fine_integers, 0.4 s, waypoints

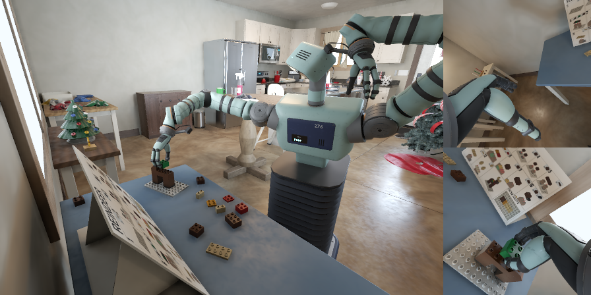R 573 -445 845, 1 2 -100, 100 6 1, 26, tips 13 20 104, 20 58 105, 6 58 105. L 329 151 1136, 0 0 -100, -82 -57 0, 81, tips 13 10 103, 18 -89 104, 3 -90 105. Base. Camera 1060 188 1194, -77 -54 -34, -58 82 0
57276,-44513,84550,-21505,-22860,-333,2573,1294,2006,10405,2012,5839,10487,624,5840,10495,32912,15091,113607,27789,-14638,0,8060,1271,1031,10332,1781,-8903,10426,340,-8952,10525,0,0,0

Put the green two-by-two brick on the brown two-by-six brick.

57148,-45432,83414,-21146,-23262,-288,1073,1582,4598,9450,1868,4628,10134,515,4459,9989,32988,15085,113579,27782,-14631,-2,8060,1270,1031,10332,1783,-8903,10426,340,-8952,10525,0,0,-3
